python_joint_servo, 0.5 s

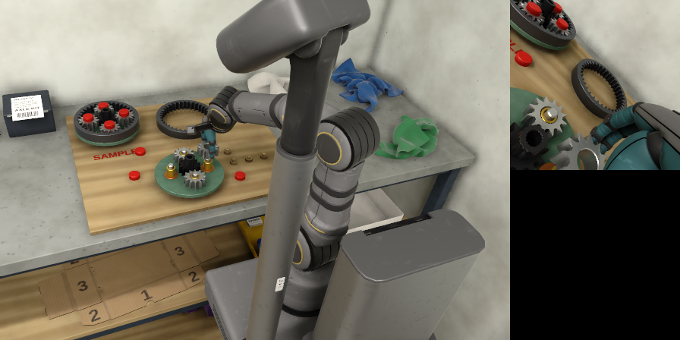R joints -9 -11 10 125 -25 35 43, 432 96 100, 0 0 -100, 99 -12 0, 36, tips 12 11 105, 20 60 105, 5 59 105. Torso joints 447. Base. Camera -464 419 814, 69 -35 -63, -38 -92 10
arm.servo_j([-0.165, -0.195, 0.168, 2.179, -0.433, 0.606, 0.748])
arm.gripper.move(0.036)
arm.move_thumb(0.012, 0.011, 0.105)
arm.move_index(0.020, 0.060, 0.105)
arm.move_middle(0.005, 0.059, 0.105)
torso.move(0.447)
base.move(0.000, 0.000, 0.000)

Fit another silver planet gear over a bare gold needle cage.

arm.servo_j([-0.155, -0.180, 0.184, 2.201, -0.465, 0.580, 0.797])
arm.gripper.move(0.021)
arm.move_thumb(0.014, 0.032, 0.100)
arm.move_index(0.019, 0.049, 0.103)
arm.move_middle(0.004, 0.048, 0.101)
